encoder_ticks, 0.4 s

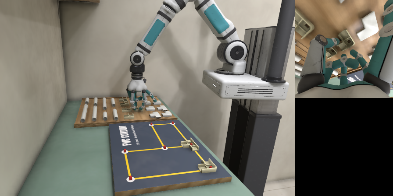R joints -3 32 116 0 32 -102, 530 26 41, 0 0 -100, -26 96 0, 40, tips 0 -33 147, 111 -36 130, 16 22 146, -15 20 146, 20 6 93. Torso joints 728. Base. Camera 468 1035 387, 1 -96 -28, -100 -1 3
2013,2412,3363,2047,2417,886,40,0,-33,147,111,-36,130,16,22,146,-15,20,146,20,6,93,728,0,0,2048

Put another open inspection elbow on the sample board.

2014,2428,3363,2047,2400,886,40,0,-32,147,112,-37,129,16,22,146,-15,20,147,20,6,93,728,0,0,2048
